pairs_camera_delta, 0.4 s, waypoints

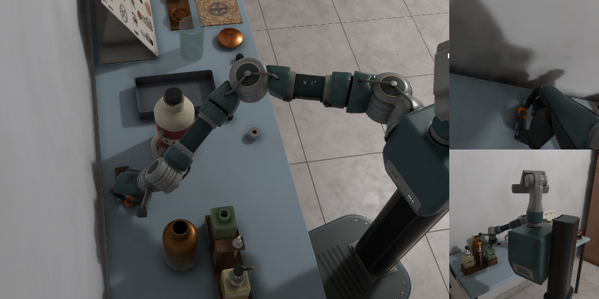R -266 145 1482, -6 52 85, -94 -31 12, 10, tips 18 28 107, 18 64 108, 6 44 65, -10 41 59, -22 40 53. Base. Camera 1357, 6 -52 -85

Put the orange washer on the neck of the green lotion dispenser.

position x=+0 y=-3 z=-5 grip=-2 thumb thumb_x=-1 thumb_y=+1 thumb_z=-1 index index_x=+1 index_y=-4 index_z=-2 middle middle_x=+0 middle_y=+1 middle_z=+0 ring ring_x=+0 ring_y=+1 ring_z=-1 little little_x=+0 little_y=+0 little_z=-1 | base forward=+0 left=+0 turn_left=+0.0
